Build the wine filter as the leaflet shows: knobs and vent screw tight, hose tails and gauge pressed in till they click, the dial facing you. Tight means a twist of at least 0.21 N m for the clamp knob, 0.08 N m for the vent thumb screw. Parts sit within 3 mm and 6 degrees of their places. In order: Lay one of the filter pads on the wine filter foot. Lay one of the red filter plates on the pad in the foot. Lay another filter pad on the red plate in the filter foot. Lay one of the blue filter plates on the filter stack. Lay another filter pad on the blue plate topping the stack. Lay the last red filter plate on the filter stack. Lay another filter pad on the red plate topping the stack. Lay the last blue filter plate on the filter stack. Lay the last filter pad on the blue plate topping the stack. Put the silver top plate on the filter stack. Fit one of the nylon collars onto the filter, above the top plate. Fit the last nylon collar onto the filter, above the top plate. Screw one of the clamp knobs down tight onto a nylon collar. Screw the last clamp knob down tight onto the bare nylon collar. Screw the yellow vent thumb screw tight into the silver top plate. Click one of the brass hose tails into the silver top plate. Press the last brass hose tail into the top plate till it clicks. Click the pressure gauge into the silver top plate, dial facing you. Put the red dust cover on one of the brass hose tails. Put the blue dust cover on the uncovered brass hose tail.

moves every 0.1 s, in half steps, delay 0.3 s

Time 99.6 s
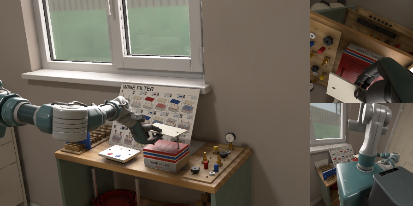C515 R494634621574520565485598487000t515540624i523555625m506554625r490543556l478542551e434583522

R496514501498500497500
R496518501
R497516502
R498514501
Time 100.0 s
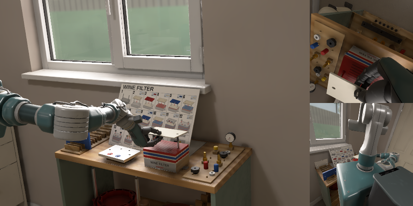C515 R493636621575519564491598482000t515540624i523555625m506554625r490543556l478542551e435583523

R497510499
hold
hold
hold
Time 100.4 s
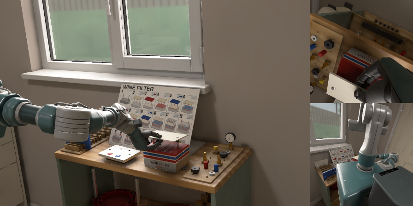C515 R493640621575519564491598481000t515540624i523555625m506554625r490543556l478542551e435585524

hold
hold
R498498501
hold
R497498502t500513495
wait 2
R497500499t500510496i499495498m500495497
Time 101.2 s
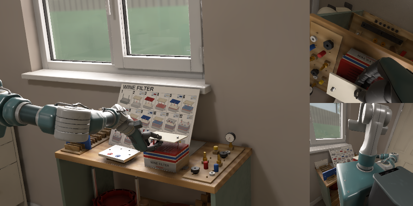C515 R493641621575519564491598481000t515540624i523555625m506554625r490543556l478542551e435585524

R497504499t500503499i500498499m500498499
R498512501t500499500i500501500m500501500
R497514502t500499500i500502500m500501500
R495510496t500499500i500503500m500502500
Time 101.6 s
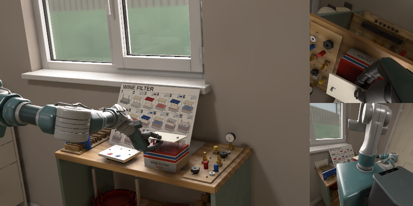C515 R493641621575519564491598481000t515540624i523555625m506554625r490543556l478542551e435585524

R491506489t500498500i500503500m500503500
R485504481t500494500i500506500m500506500r500499501l500499501
R482504476i500504500r500498504l501498504
R479502475504504502500l500499503
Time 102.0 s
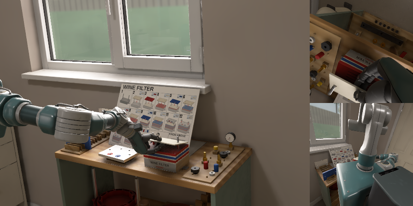C515 R493643620575519564491598481004t515538625i523557625m506557625r490543556l478542551e435586524

R475498480510510508500r500499507l501498505
R462492501523524516500l500500503
R450486523534536526500r500500504l500500503
R437482546541542533500r500500502l500500502
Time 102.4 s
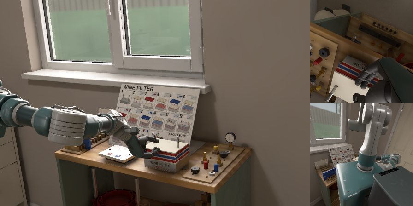C515 R489644615576519562489598484015t515532625i523562625m506562625r490541560l478541554e432586520

R429478559543544536500
R423478565543546536500r500500501e530504545
R422478568541546537500l501500501
R425476571541546537500
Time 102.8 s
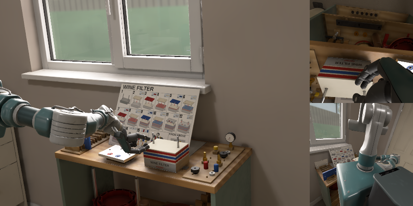C515 R479642620586522545469594513015t515532624i523562625m506562625r490540565l478540558e433586520

R425478571541546540500
R426480570539546541500l500499501
R425482568539544544500
R425484568539544544500
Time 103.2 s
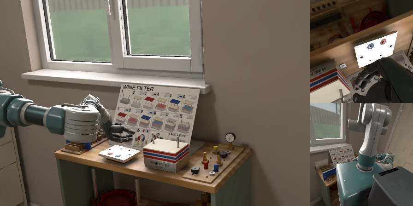C515 R463637634590537523457574552015t515532624i523562625m506562625r490540566l479540559e439588532

R428486569536546543500
R428486569534546545500e514526572
R428488569535544546500e507526569
R428490569534544547500
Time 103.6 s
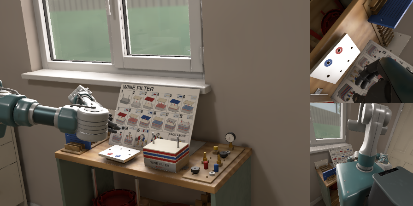C515 R447635648579560507461542582015t515532624i523562625m506562625r490540566l478539560e445593547

R427494567532544548500
R427496567532542548500
R427498567530542550500
R427500567529542551500
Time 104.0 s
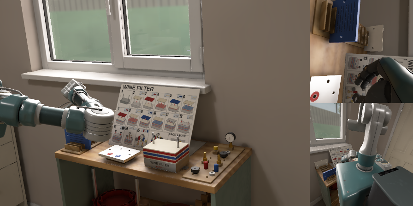C515 R431633662555583502483510598015t515532624i523562625m506562625r490540566l478539560e446600564

R427502567527542552500e472554566
R426504566527542552500e466556561
R431506562525542553500e460560552
R443506552523536550500
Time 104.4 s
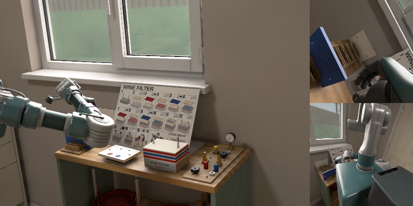C515 R415634677523597508515488598015t515532624i523562625m506562625r490540566l478539560e443611579

R458506537517530541500
R475510521512520526500
R488516510506512513500
R495512503503504505500
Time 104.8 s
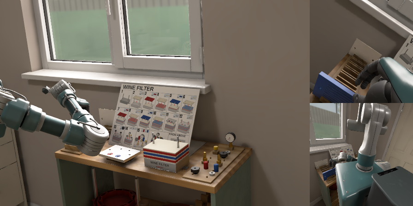C515 R401635689490597522547485587015t515532624i523562625m506562625r490540566l478539560e435623591

hold
hold
hold
R494508502
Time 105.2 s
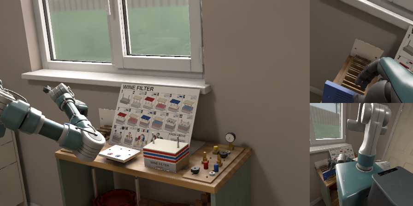C515 R398637691483595527555486582015t515532625i523562625m506562625r490540566l478539560e430629592

R491516501
R491524501
R496528501
R498526501
R498520501
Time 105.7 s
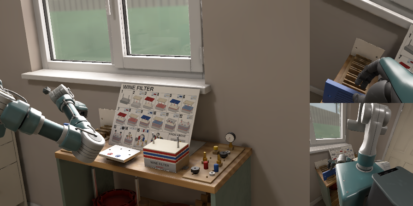C515 R397639691483595527555486583015t515532624i523562625m506562625r490540566l478539560e430629591

hold
hold
hold
Rt500505500i500496500m500495500
